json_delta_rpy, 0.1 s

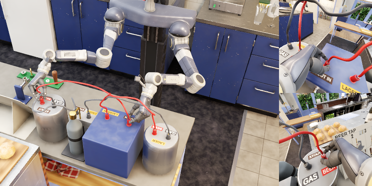R 736 -351 251, 47 53 -70, 76 -64 3, 11, tips 14 26 125, 16 60 126, 6 45 63, -10 43 56, -22 41 51. L 706 146 258, 47 -55 -69, -77 -64 -1, 10, tips 14 -28 124, 16 -61 126, 7 -45 63, -10 -43 56, -22 -42 51. Base. Camera 1795 556 1488, -70 -24 -67, -35 94 3

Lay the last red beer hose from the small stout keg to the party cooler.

{"right": {"position": {"x": -1.1, "y": 0.7, "z": 4.1}, "rotation": {"roll": 0.2, "pitch": 0.7, "yaw": 0.0}, "grip": 0.21, "index": {"index_x": -0.5, "index_y": 3.9, "index_z": -0.5}, "middle": {"middle_x": 0.0, "middle_y": 0.0, "middle_z": 2.1}, "ring": {"ring_x": 0.1, "ring_y": -1.2, "ring_z": 3.1}, "little": {"little_x": -0.2, "little_y": -1.1, "little_z": 1.7}}, "left": {"position": {"x": -0.4, "y": -0.3, "z": 3.8}, "rotation": {"roll": 0.3, "pitch": 0.7, "yaw": 0.0}, "grip": 0.18, "index": {"index_x": -0.1, "index_y": -2.4, "index_z": 0.0}, "middle": {"middle_x": 0.0, "middle_y": 0.5, "middle_z": 3.0}, "ring": {"ring_x": 0.1, "ring_y": 1.1, "ring_z": 3.1}, "little": {"little_x": 0.1, "little_y": 1.6, "little_z": 3.0}}}
